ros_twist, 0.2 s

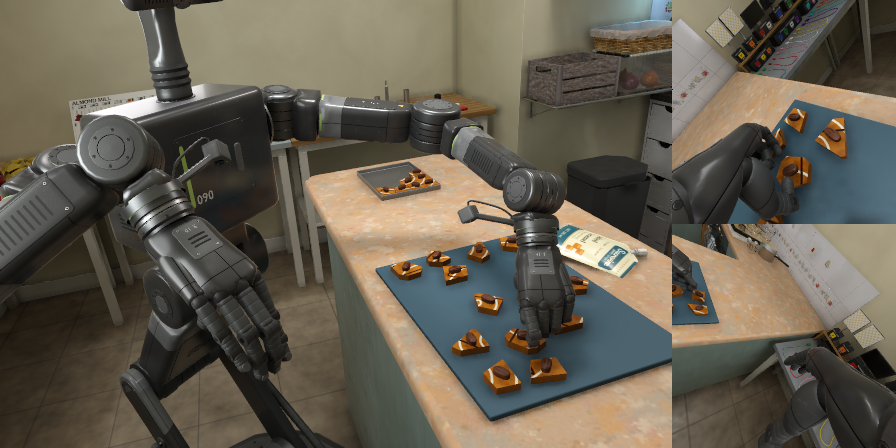R 402 -268 1132, 0 0 -100, 100 0 0, 96, tips 15 -12 123, 21 106 124, 4 106 125, -13 107 122, -28 104 102. L 587 122 943, 0 0 -100, -47 88 0, 19, tips 17 -23 107, 17 -71 108, 6 -44 74, -10 -40 66, -21 -39 59. Base. Camera 781 -538 1458, -58 69 -42, 79 60 -10

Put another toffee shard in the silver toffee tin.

right_twist: {linear: {x: 0.000, y: 0.000, z: 0.000}, angular: {x: 0.00, y: 0.00, z: 0.00}}
right_gripper: {position: 0.096}
right_thumb: {thumb_x: 0.000, thumb_y: 0.000, thumb_z: 0.000}
right_index: {index_x: 0.000, index_y: 0.000, index_z: 0.000}
right_middle: {middle_x: 0.000, middle_y: 0.000, middle_z: 0.000}
right_ring: {ring_x: 0.000, ring_y: 0.000, ring_z: 0.000}
right_little: {little_x: 0.000, little_y: 0.000, little_z: 0.000}
left_twist: {linear: {x: -0.007, y: 0.004, z: -0.002}, angular: {x: 0.00, y: 0.00, z: 0.00}}
left_gripper: {position: 0.019}
left_thumb: {thumb_x: 0.000, thumb_y: 0.000, thumb_z: 0.000}
left_index: {index_x: 0.000, index_y: 0.000, index_z: 0.000}
left_middle: {middle_x: 0.000, middle_y: 0.000, middle_z: 0.000}
left_ring: {ring_x: 0.000, ring_y: 0.000, ring_z: 0.000}
left_little: {little_x: 0.000, little_y: 0.000, little_z: 0.000}
cmd_vel: {linear: {x: 0.000, y: 0.000}, angular: {z: 0.00}}
